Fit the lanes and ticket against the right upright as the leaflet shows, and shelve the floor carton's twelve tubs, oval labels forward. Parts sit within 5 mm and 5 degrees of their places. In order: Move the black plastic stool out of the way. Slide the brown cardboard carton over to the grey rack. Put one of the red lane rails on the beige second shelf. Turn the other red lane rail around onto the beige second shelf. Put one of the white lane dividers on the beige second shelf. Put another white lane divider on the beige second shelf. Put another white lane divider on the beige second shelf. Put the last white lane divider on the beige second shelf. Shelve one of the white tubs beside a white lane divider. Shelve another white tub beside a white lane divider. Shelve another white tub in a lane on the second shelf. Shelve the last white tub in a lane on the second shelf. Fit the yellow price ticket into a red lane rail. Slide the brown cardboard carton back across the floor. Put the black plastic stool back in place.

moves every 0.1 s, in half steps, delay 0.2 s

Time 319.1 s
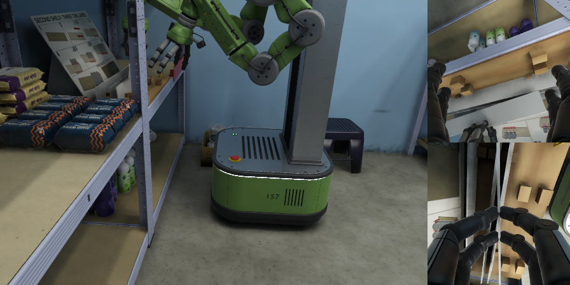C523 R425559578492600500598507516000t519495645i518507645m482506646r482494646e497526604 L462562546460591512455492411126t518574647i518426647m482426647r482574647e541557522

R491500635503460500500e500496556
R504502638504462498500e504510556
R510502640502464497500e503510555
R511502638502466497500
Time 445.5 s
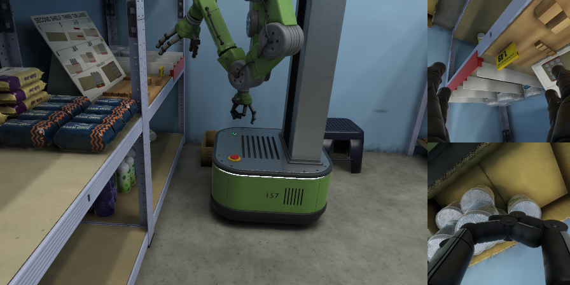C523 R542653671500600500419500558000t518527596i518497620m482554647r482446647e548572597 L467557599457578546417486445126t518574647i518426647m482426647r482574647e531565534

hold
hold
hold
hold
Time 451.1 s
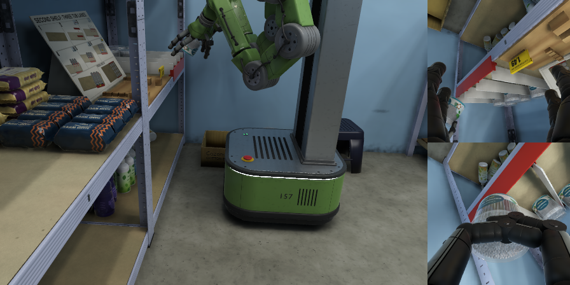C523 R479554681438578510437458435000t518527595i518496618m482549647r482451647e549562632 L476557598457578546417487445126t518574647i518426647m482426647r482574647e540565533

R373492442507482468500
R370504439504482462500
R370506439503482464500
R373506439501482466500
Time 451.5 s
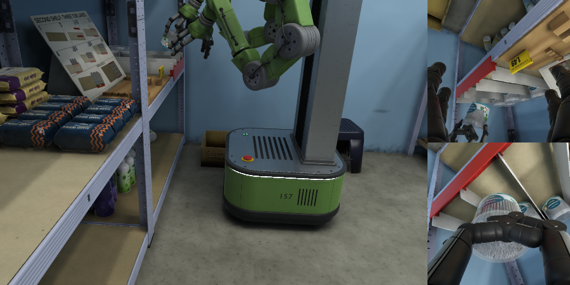C523 R454549669452587508440474424000t518527596i518496618m482549647r482451647e533551637 L476557598457578546417486445126t518574647i518426647m482426647r482574647e540565533

R377504440500482467500
R388504446501482470500
R397504453501484473500
R406504457498484476500e403410491 Le500502500
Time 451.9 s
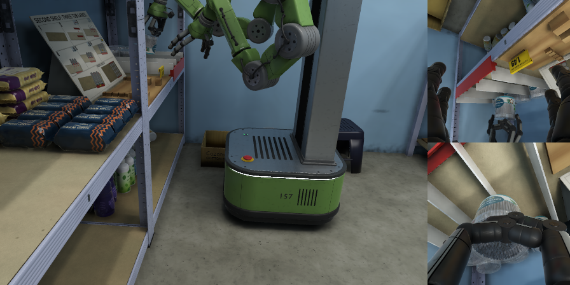C523 R427551656476597504446490416000t518526595i518496618m482549647r482451647e508533637 L476557598457578546417486445126t518574647i518426647m482426647r482574647e540565533

R417502460496486479500e413412491 Le499502502
R430502466498490483500e421428494
R448502475499492489500e441450495
R468500485499494494500e464466497
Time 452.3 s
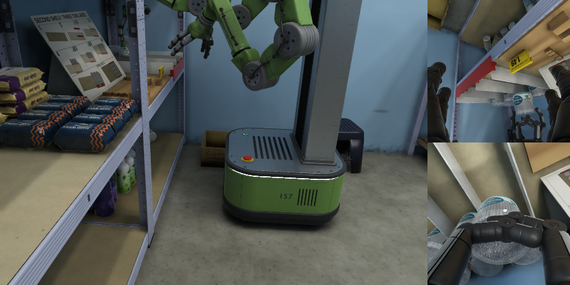C523 R409552647496600501455499411000t518527596i518496618m482549647r482451647e486514635 L476557598457578546417486445126t518574647i518426647m482426647r482574647e540565533

R486500495e486486499
Re497500500
hold
hold
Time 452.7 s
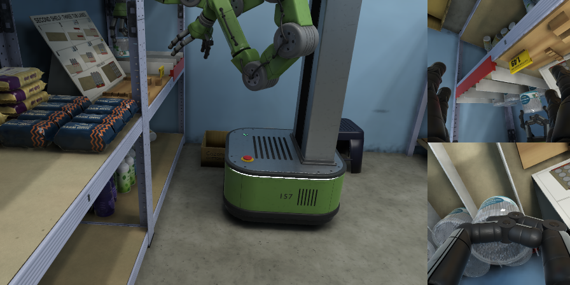C523 R403552644501600500458501409000t518526595i518496618m482549647r482451647e477505633 L476557598457578546417487445126t518574647i518426647m482426647r482574647e540565533

hold
hold
hold
R504514501502504504500
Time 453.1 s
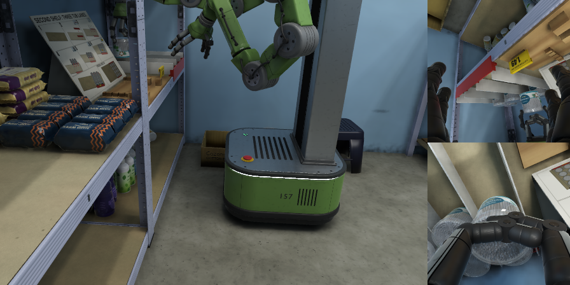C523 R402553645500600500458500409000t518527596i518496618m482549647r482451647e477505634 L476557598457578546417487445126t518574647i518426647m482426647r482574647e540565533

R506532502502508507500
R506546502501506506500
R502548501
R500544500
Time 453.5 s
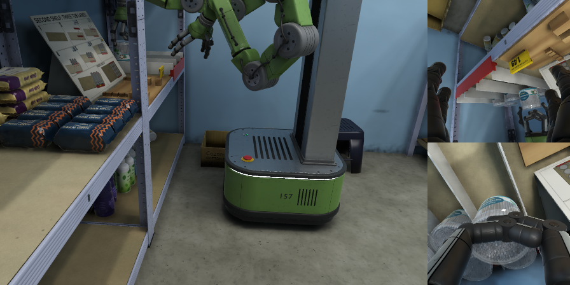C523 R403557645497600501455500411000t518526596i518496618m482549647r482451647e479510633 L476557598457578546417487445126t518574647i518426647m482426647r482574647e540565533

R500534500
R497522500
R496514499
R496510499
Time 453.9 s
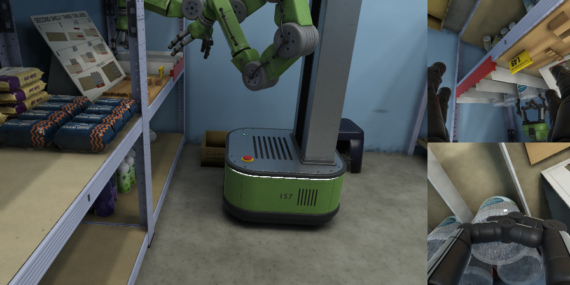C523 R403567645497600501455500411000t518527595i518496618m482549647r482451647e480517633 L476557598457578546417487445126t518574647i518426647m482426647r482574647e540565533

R498510499
R501508498
R503504500
hold
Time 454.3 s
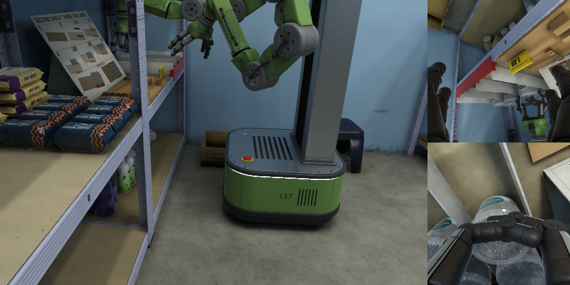C523 R402570645497600501455499411000t518527596i518496618m482549647r482451647e479518634 L476557598457578546417487445126t518574647i518426647m482426647r482574647e540565533

hold
hold
R501500498
hold
Rt500502506i500492490m500506500r500494500
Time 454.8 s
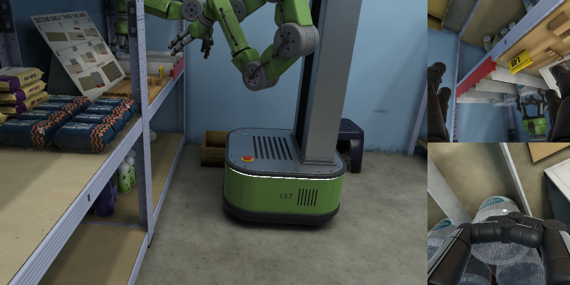C523 R402570645497600501455500411000t518526595i518496618m482549647r482451647e479519633 L476557598457578546417487445126t518574647i518426647m482426647r482574647e540565533

R503500500m500510500r500490500
Rm500512499r500488499
Rt500502507m500508499r500493499
Rt500502508m500499499r500501499
Rm500495500r500505500
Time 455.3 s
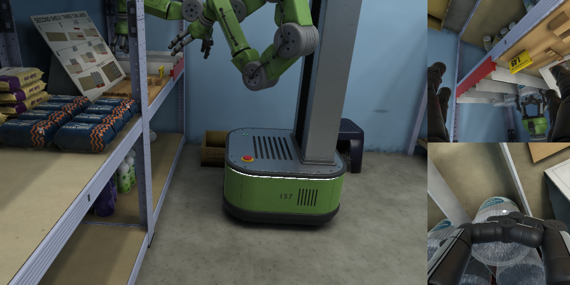C523 R402570645497600501455500411000t518527596i518496618m482557647r482443647e479519633 L476557598457578546417487445126t518574647i518426647m482426647r482574647e540565533

Rt500501506
Rt500500503i500491490
Ri500491491
Rm500499500r500501500
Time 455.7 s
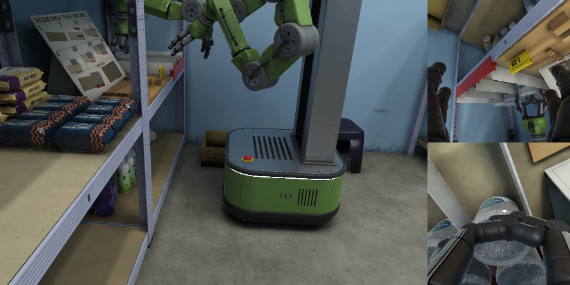C523 R402570645497600501455499411000t518528596i518498620m482555647r482445647e479519633 L476557598457578546417487445126t518574647i518426647m482426647r482574647e540565533

Rt500500503
hold
Rt500501504i500491491
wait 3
Rt500500503
hold
hold
R506470499
R514444505502496501500
R543450526504486501500
R579474549506476499500
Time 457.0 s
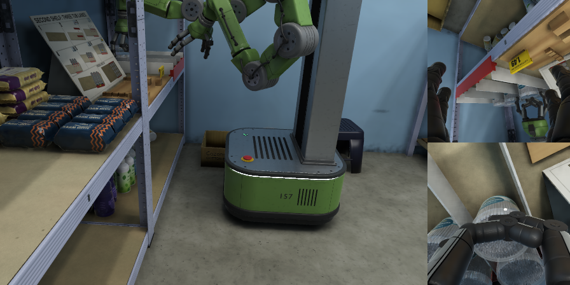C523 R402566645496600501455499411000t518527596i518497620m482555647r482445647e479518633 L476557598457578546417487445126t518574647i518426647m482426647r482574647e540565533

R602486564506468499500
R612488572507466498500
R616490575508464496500
R616490575508464496500
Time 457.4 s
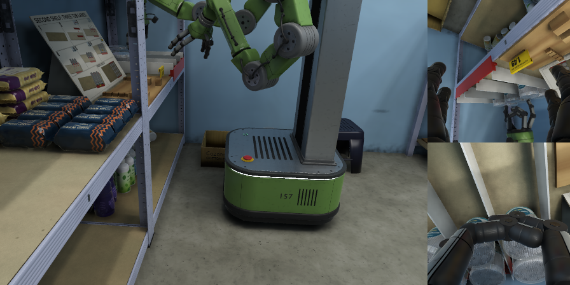C523 R419560657494600504472502404000t518527595i518497620m482555647r482446647e491523636 L476557598457578546417487445126t518574647i518426647m482426647r482574647e540565533

R616490575508464496500
R615490574509464495500
R616490575509464495500e577508509
R615494574508466496500e565528510 Le498500503
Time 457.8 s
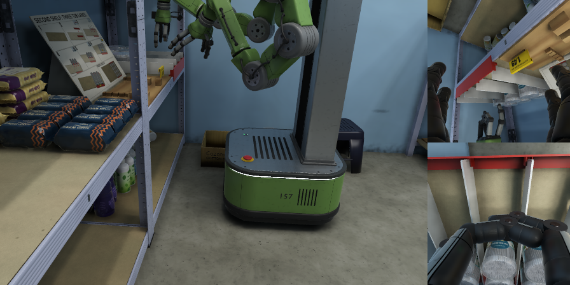C523 R443558673492599509498509400000t518527595i518497620m482555647r482446647e511526640 L476557598457578546417487445126t518574647i518426647m482426647r482574647e540565533

R611518569505476496500
R601548559500488497500
R584584542493506499500
R565612528488520503500
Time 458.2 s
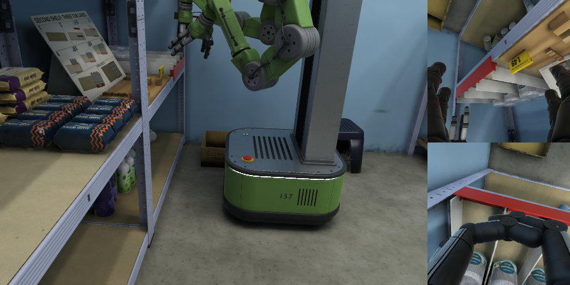C523 R466560688490599511519513403000t518527595i518497620m482554647r482446647e526532641 L476557598457578546417487445126t518574647i518426647m482426647r482574647e540565533

R553626516486528505500
R550626514485530506500
R550626514485528503500
R551626512486524502500
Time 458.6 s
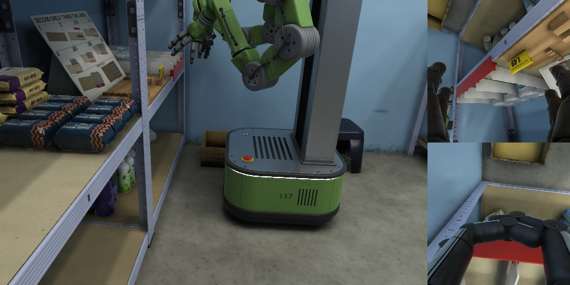C523 R479584694488599504504504400000t518527595i518497620m482554647r482446647e536547641 L476557598457578546417487445126t518574647i518426647m482426647r482574647e540565533

R554622509490514503500
R561618507493502502500
R565616505498486499500
R570614501502472497500
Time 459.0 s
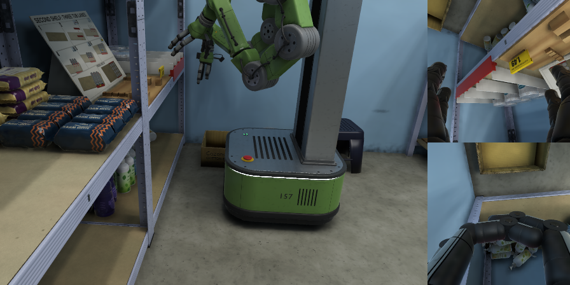C523 R490611696487599495490494401000t518527595i518497620m482554647r482446647e543561639 L476557598457578546417487445126t518574647i518426647m482426647r482574647e540565533

R575610498507458498500
R579608496511448496500
R582608496512442494500
R582606496512438494500
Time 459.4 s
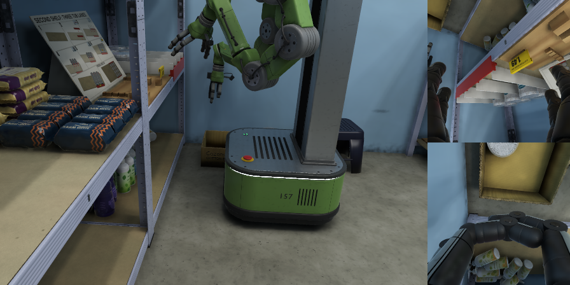C523 R505635697490599494513495401000t518527595i518497620m482554647r482446647e549568634 L476557598457578546417487445126t518574647i518426647m482426647r482574647e540565533

R582604496511438493500
R581602494509438492500
R569588496508446493500
R556572496506456495500
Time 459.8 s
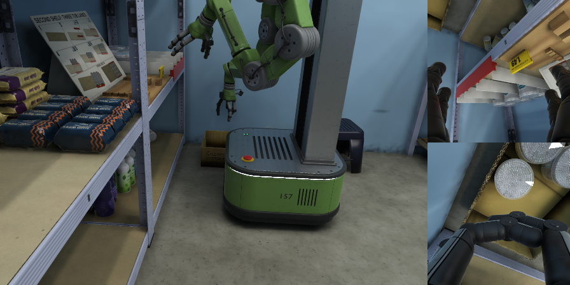C523 R523658696496600497554500416000t518527595i518497620m482554647r482446647e552572630 L476557598457578546417487445126t518574647i518426647m482426647r482574647e540565533

R540550498506468495500
R526530500504478495500
R513512500
hold
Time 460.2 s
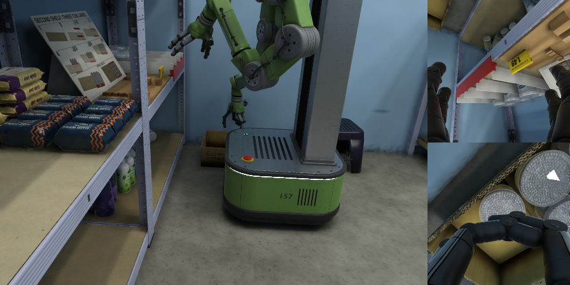C523 R533673695499600499576500435000t518527595i518497620m482554647r482446647e553575630 L476557598457578546417487445126t518574647i518426647m482426647r482574647e540565533

Re503510490
hold
hold
R500512500
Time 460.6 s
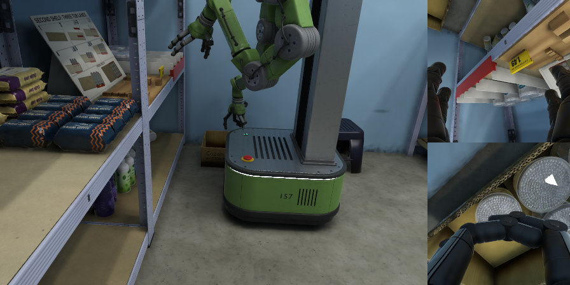C523 R535674695500600500577500437000t518527595i518497620m482554647r482446647e553575630 L476557598457578546417487445126t518574647i518426647m482426647r482574647e540565533

R501524498
R500530500502498501500
R500530500
R501532498
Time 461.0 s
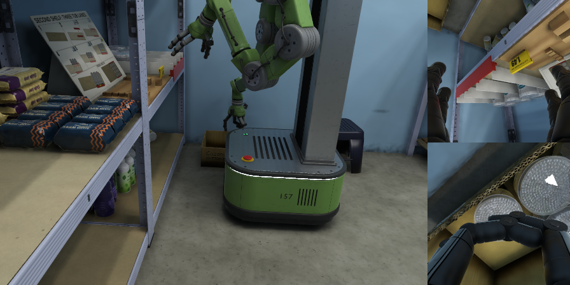C523 R535677695500600500578500437000t518527595i518497620m482554647r482446647e553576631 L476557598457578546417487445126t518574647i518426647m482426647r482574647e540565533

R501534498
R500532500
R500524500
R500514500
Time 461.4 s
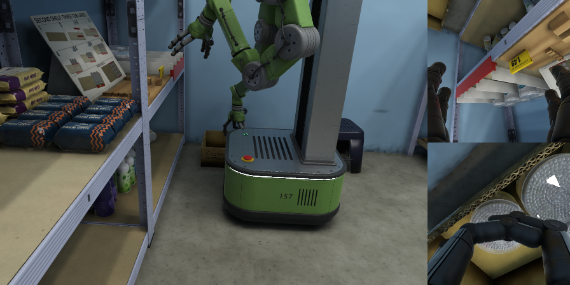C523 R535685695500600500578500437000t518527595i518497620m482554647r482446647e552577634 L476557598457578546417487445126t518574647i518426647m482426647r482574647e540565533

R500506500
hold
hold
hold
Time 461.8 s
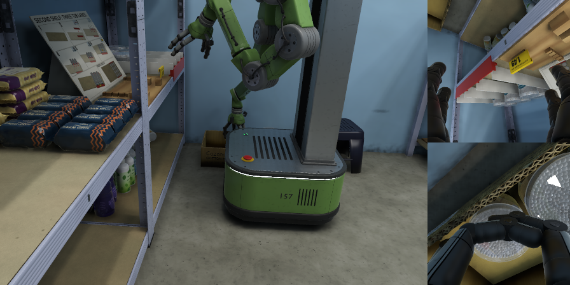C523 R535688695500600500578500437000t518527595i518497620m482554647r482446647e551577637 L476557598457578546417487445126t518574647i518426647m482426647r482574647e540565533

hold
hold
R498500499
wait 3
Rm500483500r500517500
hold
Rm500483500r500517500
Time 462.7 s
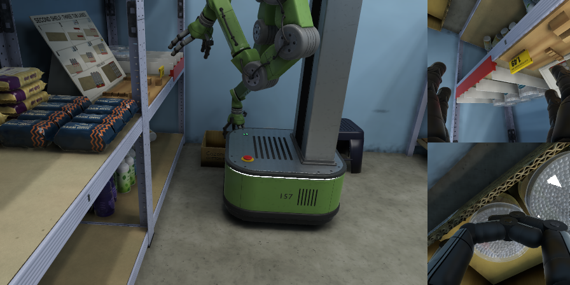C523 R534688695500600500578500437000t518527595i518497620m482554647r482446647e551577637 L476557598457578546417487445126t518574647i518426647m482426647r482574647e540565533

Rm500483499r500517499
hold
Rt500501504
Ri500491491
Rt500502505i500491491
Ri500492490
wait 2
R500458500
R500416500
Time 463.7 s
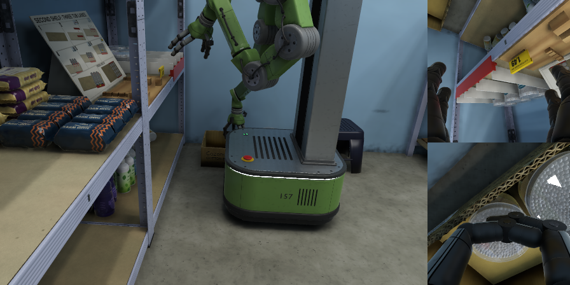C523 R534688695500600500578500437000t518527595i518496617m482549647r482451647e551577637 L476557598457578546417487445126t518574647i518426647m482426647r482574647e540565533

R499384502
R497370500
R483364502497504500500e507488468 Le500498500
R464370500494506501500
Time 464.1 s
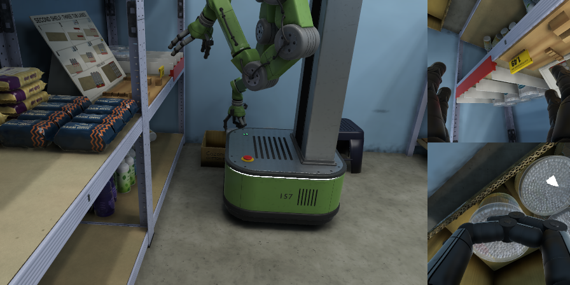C523 R534673695500600501578501437000t518527595i518496618m482549647r482451647e554576629 L476557598457578546417487445126t518574647i518426647m482426647r482574647e540565533

R439380500492508501500
R419388500489512501500
R410392501486514502500
R408392501486514502500
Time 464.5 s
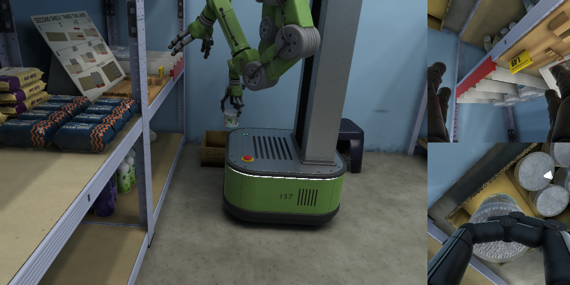C523 R527646695499600499576500435000t518527595i518497618m482549647r482451647e555573625 L476557598457578546417487445126t518574647i518426647m482426647r482574647e540565533

R409390500486514505500
R411390497488512506500
R419386490491510511500
R427382483495510516500
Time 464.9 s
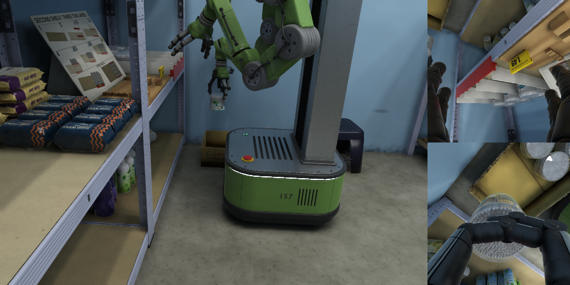C523 R508624695497600490569495427000t518527595i518496618m482549647r482451647e548567634 L476557598457578546417487445126t518574647i518426647m482426647r482574647e540565533

R437376476497510523500
R446374468499508530500e501466496
R457372461503506538500e513476480
R463372456505504542500
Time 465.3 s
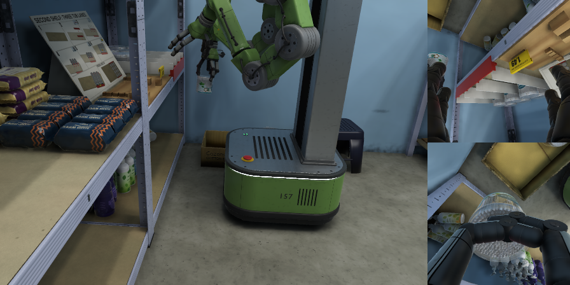C523 R492600691486598488563499423000t518527596i518497618m482549647r482451647e544560639 L476557598457578546417487445126t518574647i518426647m482426647r482574647e540565533

R470374454507504543500
R467374454508504545500
R461378459508504539500
R449388471507504531500
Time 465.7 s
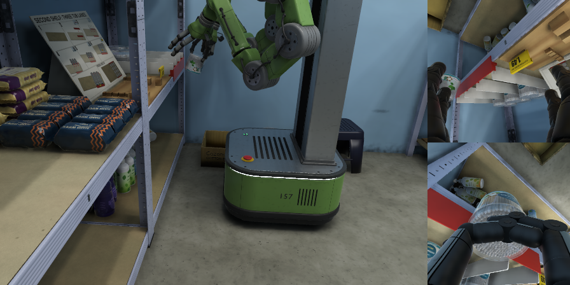C523 R483573683458591493558520421000t518527596i518496618m482549647r482451647e547557634 L476557598457578546417487445126t518574647i518426647m482426647r482574647e541564533

R427420499504504508500
R404452529501504486500
R395480547498506470500
R399496555498506463500
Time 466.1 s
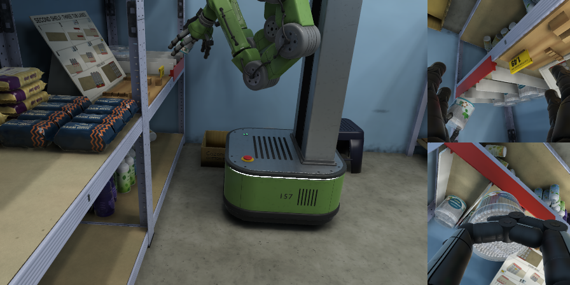C523 R471551678442581499550535420000t518527595i518497618m482549647r482451647e542556638 L476557598457578546417487445126t518574647i518426647m482426647r482574647e540564533

R404504555500504462500
R411504552501504463500
R415502550501506466500
R422502545502506468500
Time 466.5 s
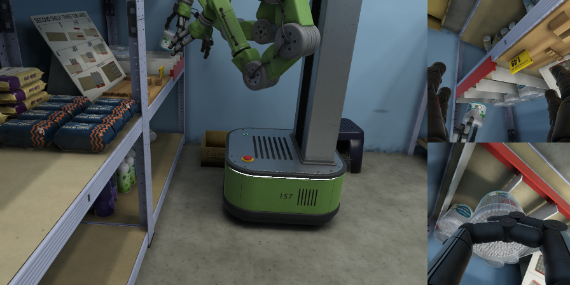C523 R450550688466594499555519418000t518527596i518497618m482549647r482451647e520537650 L476557598457578546417486445126t518574647i518426647m482426647r482574647e541564533

R430502542502504474500
R439502536503504477500
R453500527504502482500e444418520 Le499502502
R468498518503502490500
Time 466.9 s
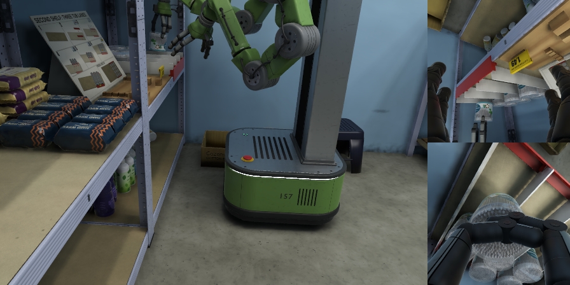C523 R433552698490600499555504417000t518527595i518496618m482549647r482451647e499518660 L476557598457578546417486445126t518574647i518426647m482426647r482574647e541564533

R485498509
hold
R502498501
hold
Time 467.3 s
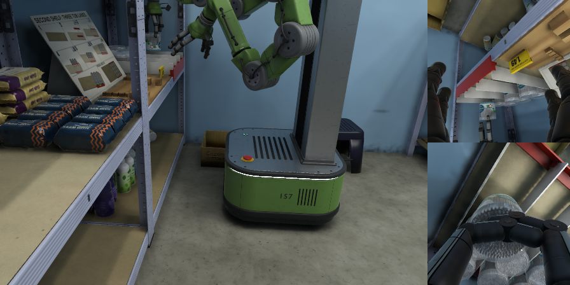C523 R426552702501600499554499416000t518527596i518497618m482549647r482451647e490505663 L476557598457578546417486445126t518574647i518426647m482426647r482574647e541565533

hold
hold
R501514498500504500500
R502534497500506500500
